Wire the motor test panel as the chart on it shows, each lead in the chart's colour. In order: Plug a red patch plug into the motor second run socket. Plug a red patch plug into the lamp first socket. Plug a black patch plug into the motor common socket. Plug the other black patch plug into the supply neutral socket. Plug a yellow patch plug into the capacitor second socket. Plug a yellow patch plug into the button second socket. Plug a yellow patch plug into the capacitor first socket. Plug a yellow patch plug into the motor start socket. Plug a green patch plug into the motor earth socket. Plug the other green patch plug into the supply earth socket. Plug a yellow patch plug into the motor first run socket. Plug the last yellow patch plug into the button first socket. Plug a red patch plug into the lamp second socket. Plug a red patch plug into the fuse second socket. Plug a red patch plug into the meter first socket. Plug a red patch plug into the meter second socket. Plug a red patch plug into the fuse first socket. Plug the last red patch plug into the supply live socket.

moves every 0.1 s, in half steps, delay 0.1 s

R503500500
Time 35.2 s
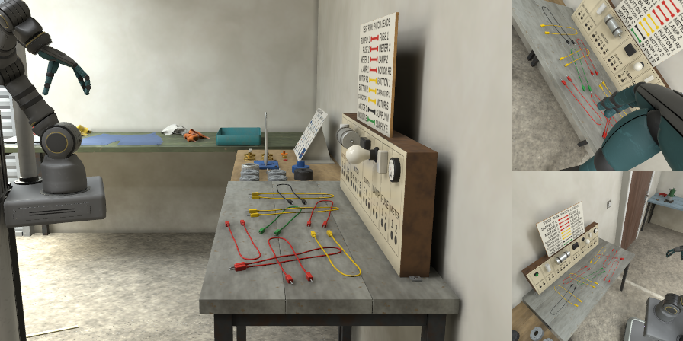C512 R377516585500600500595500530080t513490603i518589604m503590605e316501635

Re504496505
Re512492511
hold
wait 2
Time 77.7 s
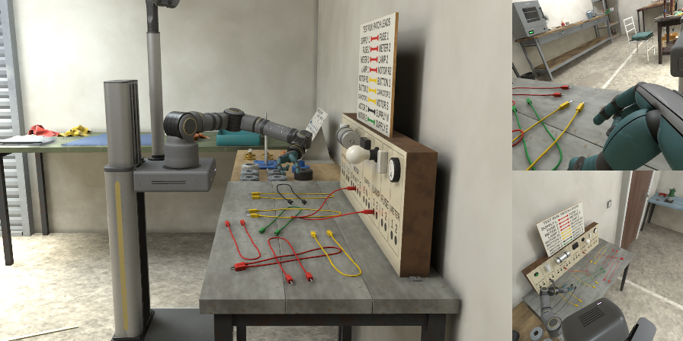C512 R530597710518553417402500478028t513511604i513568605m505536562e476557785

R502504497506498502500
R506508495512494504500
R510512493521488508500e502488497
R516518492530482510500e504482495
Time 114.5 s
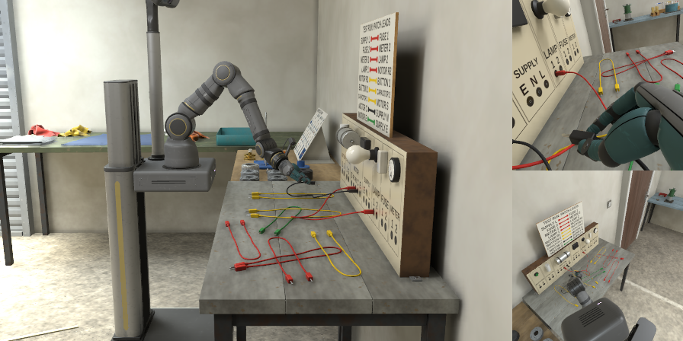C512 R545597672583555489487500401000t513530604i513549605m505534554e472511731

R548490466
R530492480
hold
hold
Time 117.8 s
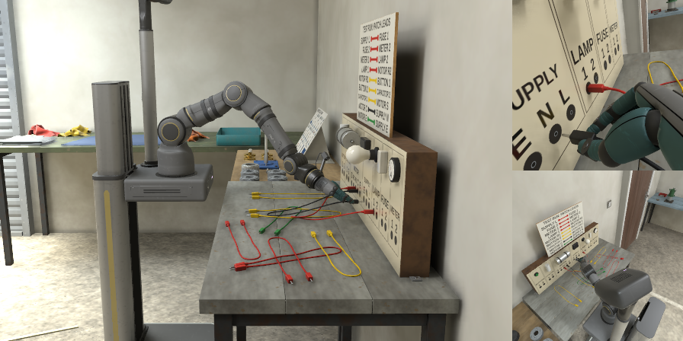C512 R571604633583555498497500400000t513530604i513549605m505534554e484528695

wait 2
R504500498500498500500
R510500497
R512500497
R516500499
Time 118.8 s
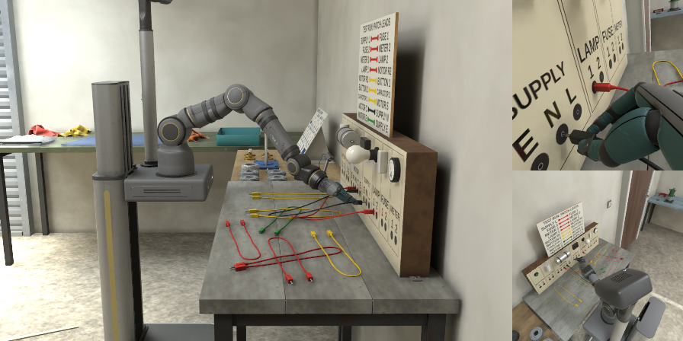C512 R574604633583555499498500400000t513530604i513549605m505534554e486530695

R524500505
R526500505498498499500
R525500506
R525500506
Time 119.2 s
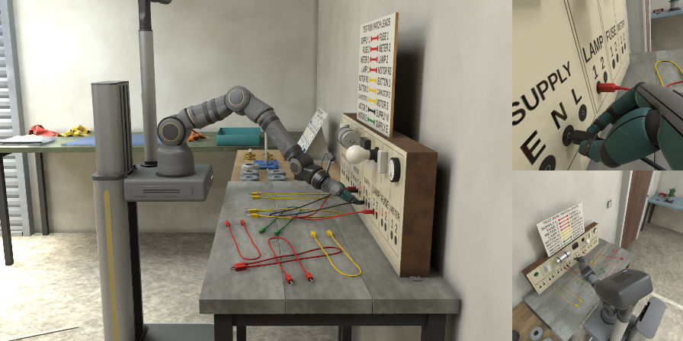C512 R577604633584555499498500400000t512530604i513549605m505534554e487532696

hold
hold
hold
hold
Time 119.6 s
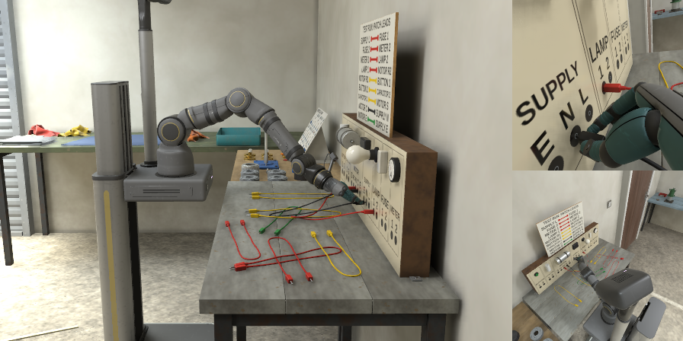C512 R578604633584555498498500400000t511531604i513550606m505534554e487533696

hold
R510500503
R512500501
R513500500
R513500500
R513498500
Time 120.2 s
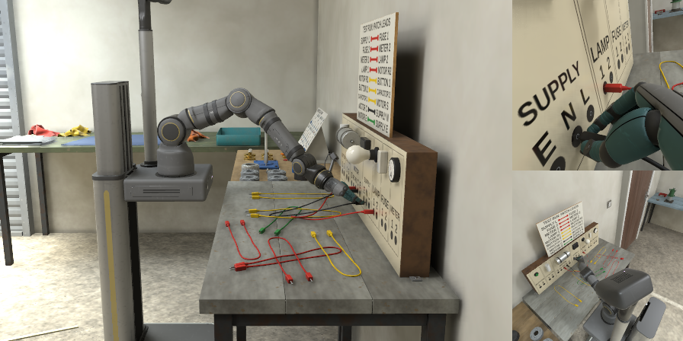C512 R579604633584555498498500400000t510531604i513550606m505534554e487534696

hold
R513496502
hold
hold
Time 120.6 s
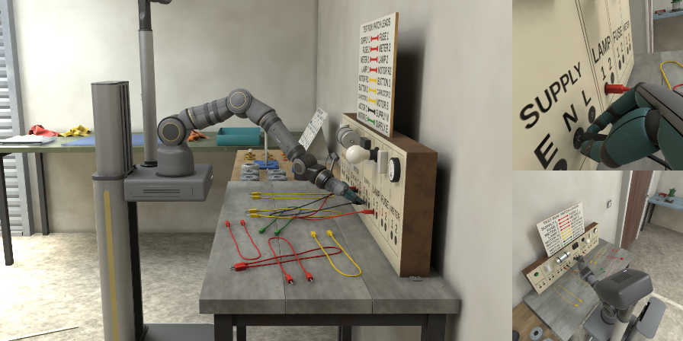C512 R579603633584555499498500400000t510531604i513550606m505534554e487534696

R509502504
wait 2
R503500502t503508498i501491497
R500500500t501503499i500497499
Rt500499500i500501500
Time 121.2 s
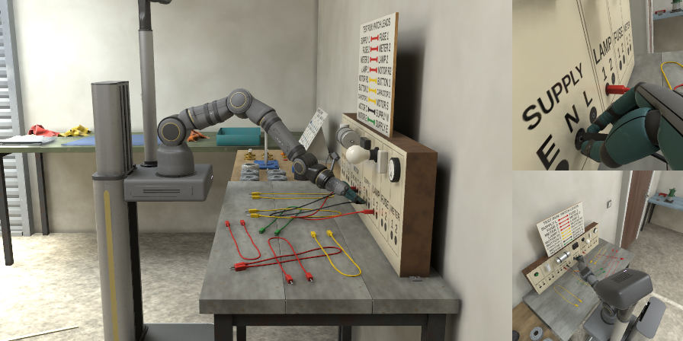C512 R579603633584555498498500400000t510531604i513550606m505534554e487534696

R500500500t500499500i500501500
Rt500498500i500501500
R496500499t500498500i500502500
R486502499501504498500t501495500i500504499m500500501
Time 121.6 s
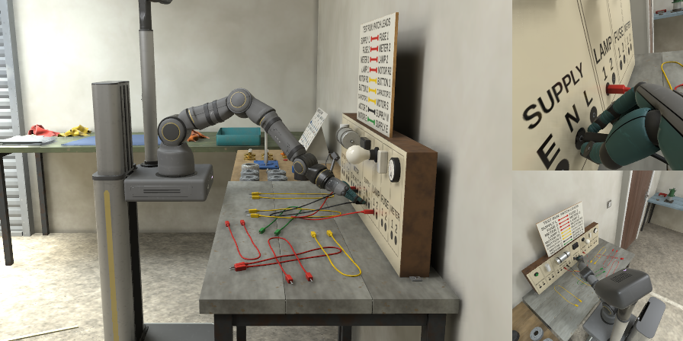C512 R579603633584555499499500400002t509529604i513552606m505534554e487533696

R471504498501510498500t502496500m500500503
R460506500501514496500i500502500m500502505
R457508500500514497500t502498500m501502506
R466508502500510497500
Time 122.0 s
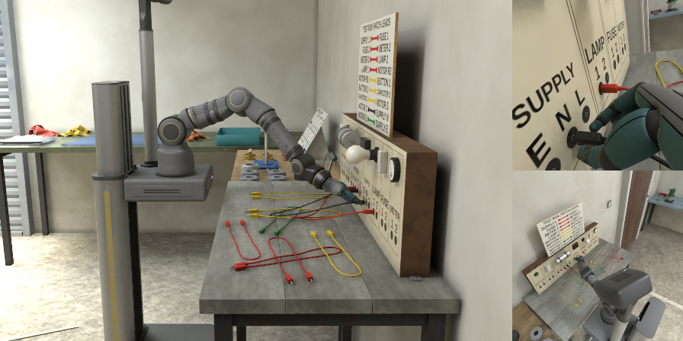C512 R576604633584554495494500400008t511525604i513556605m505535558e487531697

Ri500499500m500501503
hold
Rm500501501
Rm500501501
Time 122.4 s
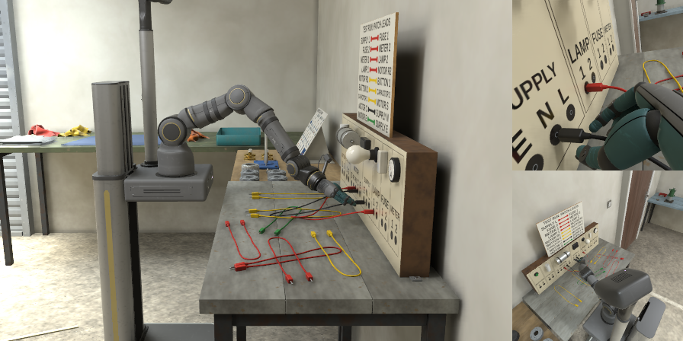C512 R572605633584553492491500400010t512524604i513556605m505536562e486530698

hold
Rt501501501i500497500
R500496497t500503501i500495500
R501494496t500504500i500495500
Rt500506500i500494500
Rt500505500i500494500
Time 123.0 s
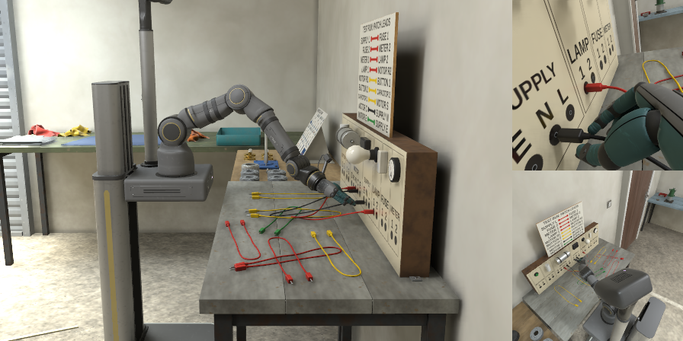C512 R572604633584553492491500400005t512527605i513551606m505537562e486530698

R501498498t500505500i501494500
Rt500505500i501494499
Rt500503499i500497499
Rt501511496i502488496m500500499
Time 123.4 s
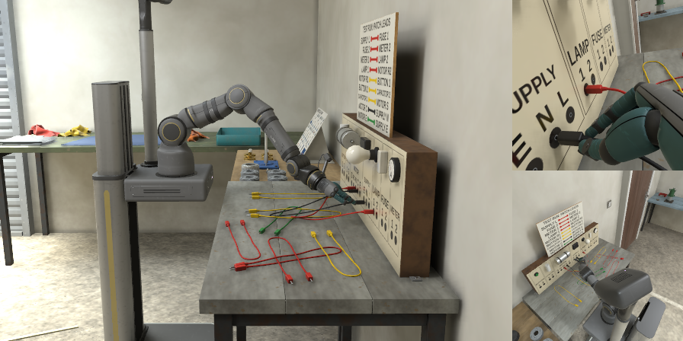C512 R572604632584553492491500400000t512530605i514546606m505537562e486530698

Rt502520492i504479491m500500497
Rt503525489i505474487
Rm500500497
R503500502i505475487m500500497
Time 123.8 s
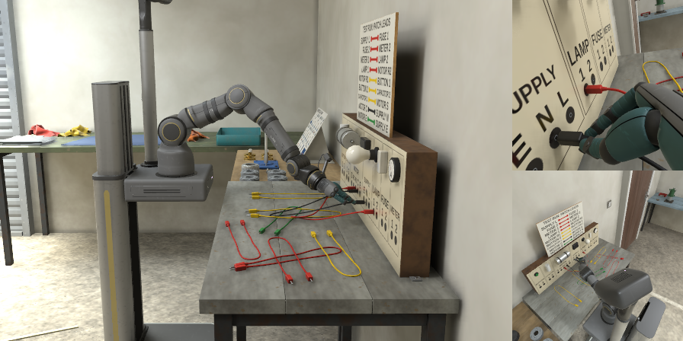C512 R572604632584553492491500400000t512532605i514545606m505537560e486530698

R508502503
R512502507m500500497
R516502509
R519502512
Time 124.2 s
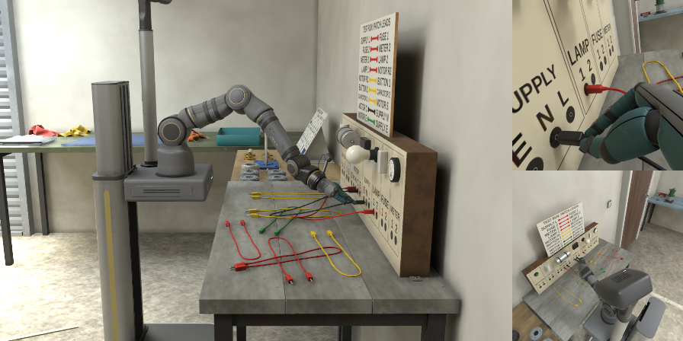C512 R572604633584553492491500400000t512532605i514545606m505537557e486531698

R522502514t504524489m500500498
R525502514
R526502512
R526502512m500501499
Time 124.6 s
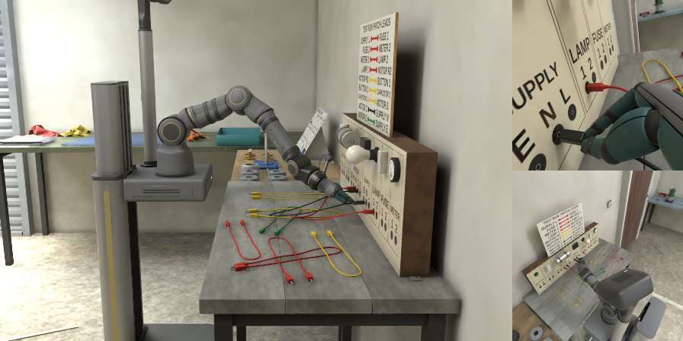C512 R573604633584553492490500401000t511533604i514545606m505537554e487532699

R529502512
hold
hold
hold
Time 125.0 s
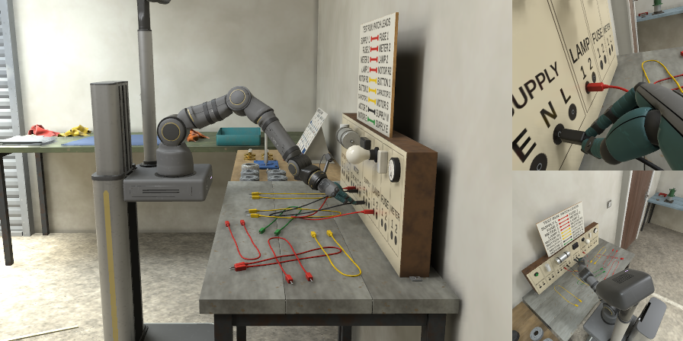C512 R573604634584553491489500401000t510533604i514546606m505538553e487532700

hold
R529500512
R528500509
R530500507
R529500504
R528504506
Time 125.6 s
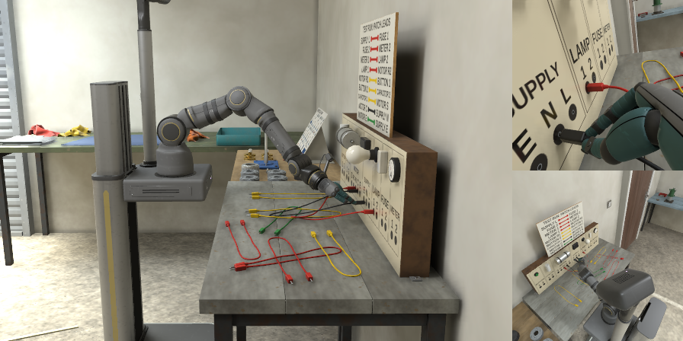C512 R573604633584553491489500401000t510533604i514546606m505538553e487533700

R522510507
R523506512
R522502514
R522498517
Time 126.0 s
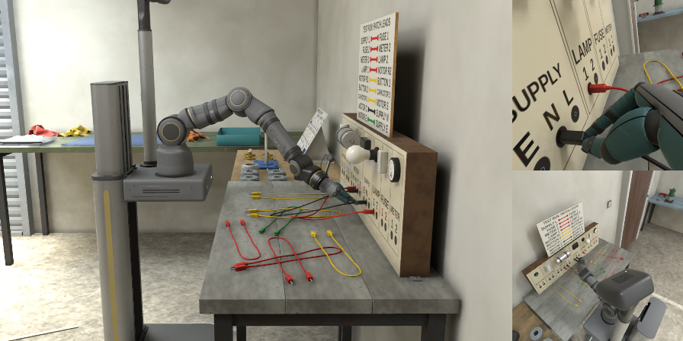C512 R574604633584553491490500401000t510533604i513546606m505538553e488533700

R521496518
R522498514
R523498510
R521500508
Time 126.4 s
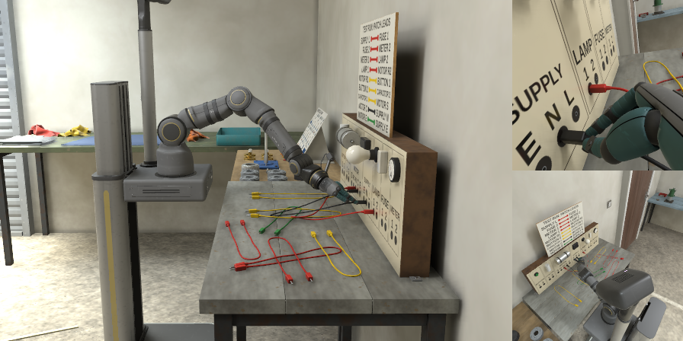C512 R574604633584553491489500401000t510534604i513547606m505538553e487532700

hold
hold
hold
R509500504
R500500500t504512495i503483493m500500501
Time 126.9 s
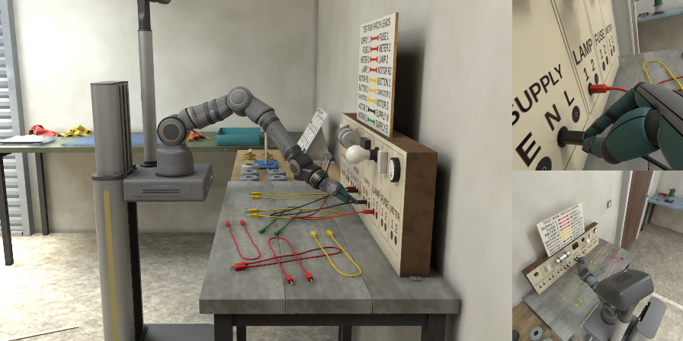C512 R574604633584553491490500401000t510534604i513547606m505538553e487532700

R498500499t503493500i500504499m500499505
Rt502479500i499519499m500498507
Rt502477501i498522499m500499507
R497498500t500482500i498519499
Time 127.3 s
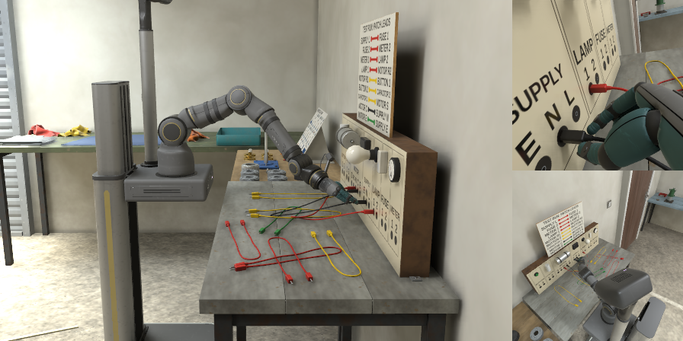C512 R574604633584553492491500400018t513518605i513561606m505536560e487531699

R492486504t500493500i499507500
R483472510i500501500
R460450510m500500501
R432432507
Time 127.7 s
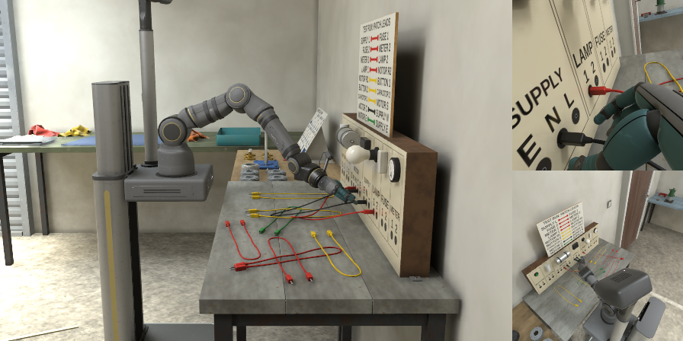C512 R572601634584553492491500400029t513511604i513568605m505536562e485528699

R410418503
R402412501
R412418501
R429432502
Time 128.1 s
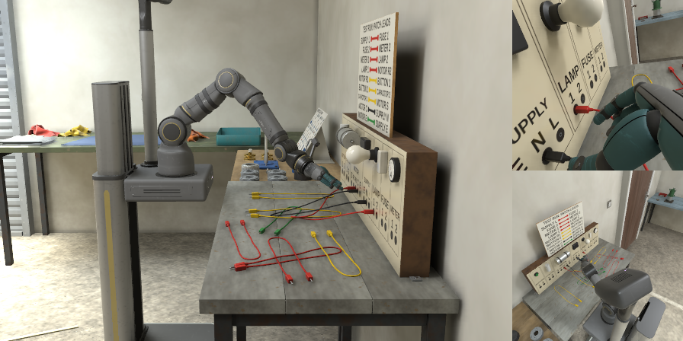C512 R559588635585553492491500400029t513511605i513568605m505536563e475513699

R453454500
hold
R488490499
hold
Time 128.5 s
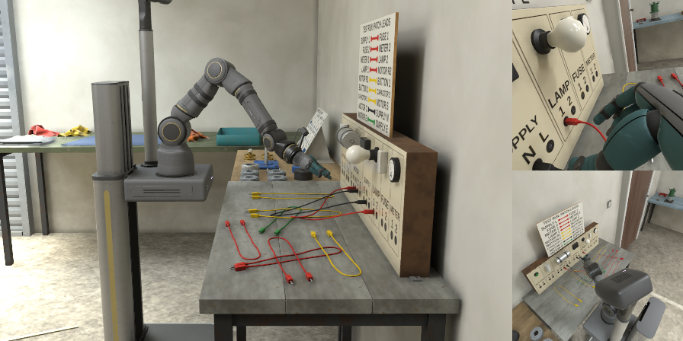C512 R553583635585553492491500400029t513511605i513568605m505536563e469507699

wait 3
R503500500
R507498500496496499500e505504506
R515496504490492500500
R524492508484484501500
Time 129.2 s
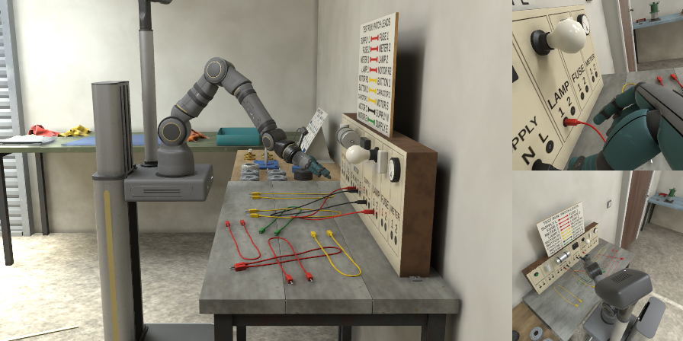C512 R553583635585553493492499400029t513511605i513568605m505536563e469508700

R533490512480478500500
R544486518476470499500e515512494
R556484529471460498500e518516493
R565484546467450498500e520518493
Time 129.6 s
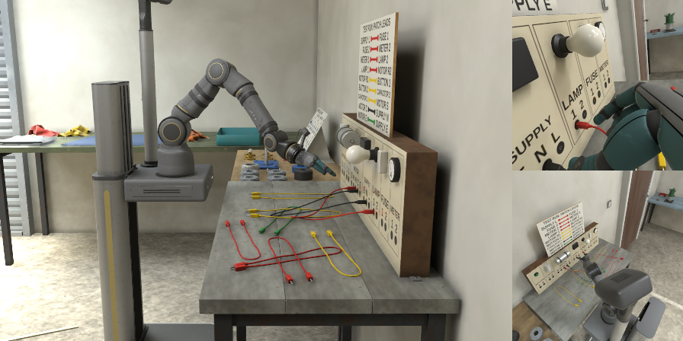C512 R558581637585552497503489401029t513511605i513568605m505536563e471509699

R574484565464440495500e520520490
R578484589462430494500e518522489
R579484614462420491500e520524487
R573490640462410491500e520524490
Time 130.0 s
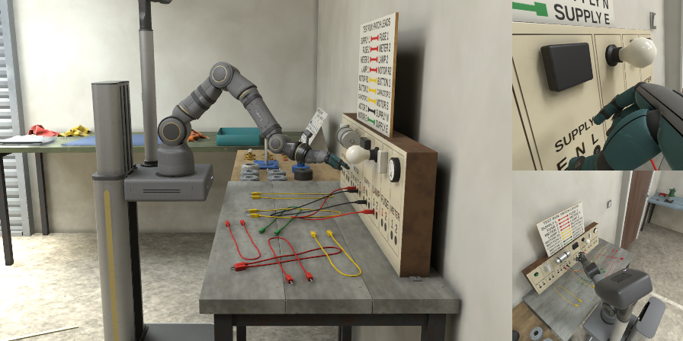C512 R569579647585552513531471410029t513511605i513568605m505536563e474512698

R561498666464398491500e521526488
R539508687466388495500
R512520707471380498500
R483530725474370501500
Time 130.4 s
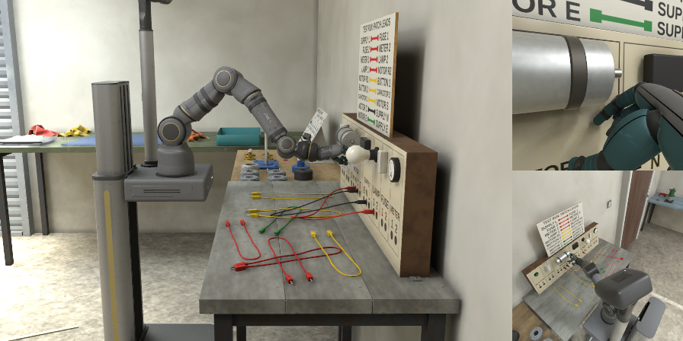C512 R577578669573554542567454441027t513511605i511566604m505536563e477516695

R460542770475356504500
R503500512494502501500i503494503 B500501500
R504500511494500501500i504492503
Ri504491503
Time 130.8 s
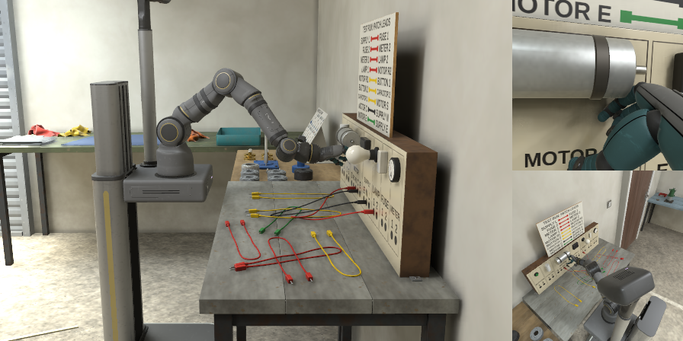C512 R575579670568554551574455449031t513511605i510574604m505536563e476516694

Ri504491502
Ri505491501
R500500517i503496500
R487500518t500501500i501502499
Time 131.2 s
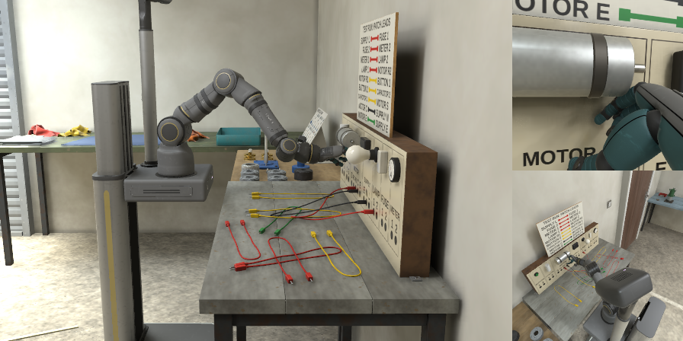C512 R575580670567554550574456449028t513511605i513567606m505536563e477517694

R469500514t500501500i500501499
R445502504t499500500
R417506498t500499500
R394508495
